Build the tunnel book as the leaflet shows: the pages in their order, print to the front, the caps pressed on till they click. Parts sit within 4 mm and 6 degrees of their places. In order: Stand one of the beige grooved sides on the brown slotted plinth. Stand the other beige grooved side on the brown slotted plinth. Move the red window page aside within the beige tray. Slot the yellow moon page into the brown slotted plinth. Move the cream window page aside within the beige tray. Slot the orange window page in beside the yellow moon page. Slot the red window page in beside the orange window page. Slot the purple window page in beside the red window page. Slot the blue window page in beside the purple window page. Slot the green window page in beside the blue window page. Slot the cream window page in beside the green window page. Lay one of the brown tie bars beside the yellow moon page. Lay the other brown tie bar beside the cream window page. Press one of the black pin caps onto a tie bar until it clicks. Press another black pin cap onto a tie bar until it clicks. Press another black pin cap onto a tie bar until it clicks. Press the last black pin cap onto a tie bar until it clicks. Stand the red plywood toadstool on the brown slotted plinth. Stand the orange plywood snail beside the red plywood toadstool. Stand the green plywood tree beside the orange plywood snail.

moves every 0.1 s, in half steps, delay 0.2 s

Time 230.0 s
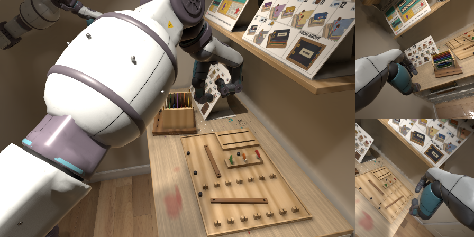C533 R524562376501600501590499545012t524535633i526581635m509554593e441557279 L406565552511599505407512467029t521467653i530417655m506417655e271558566

R501520513500502500500t501498500i500502500
R502544527501504498500
R505572543501504498500t500499500
R508588555501506498500
R509600564501508498500
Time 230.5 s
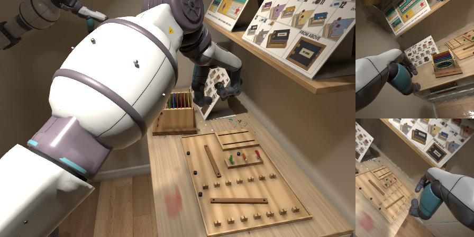C533 R524568380501600501590499543014t525534633i526582635m509554593e442560280 L405565552511599505407512467029t521467653i530417655m506417655e271558566

R508604568501508498500
R506604567501508498500e519536533
R507606565501508496500e518536535
R507604565501506496500
R506606567501506498500
